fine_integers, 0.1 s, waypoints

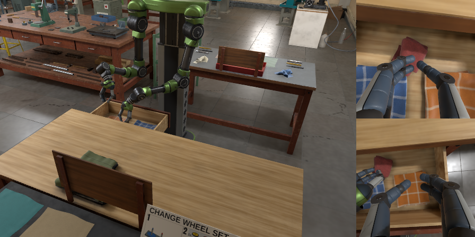R 489 -282 862, 44 -1 -90, -1 -100 1, 18, tips 0 -19 145, 12 17 146, -12 17 147. L 538 -118 747, 58 0 -82, 0 -100 0, 3, tips 0 11 146, 12 -10 147, -12 -10 147. Base. Camera 1963 831 1832, -80 -30 -53, -37 93 3
48912,-28167,86211,30514,-94,7095,1842,0,-1852,14520,1151,1697,14645,-1152,1703,14654,53849,-11826,74684,-29910,-6,-9491,324,0,1062,14586,1152,-964,14679,-1152,-979,14694,0,0,0

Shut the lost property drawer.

48865,-28184,86213,30531,-183,6929,1912,0,-1896,14585,1152,1716,14635,-1152,1722,14643,50900,-11503,77316,-29897,-4,-9445,310,0,1020,14538,1151,-953,14682,-1151,-958,14663,-56,-21,0
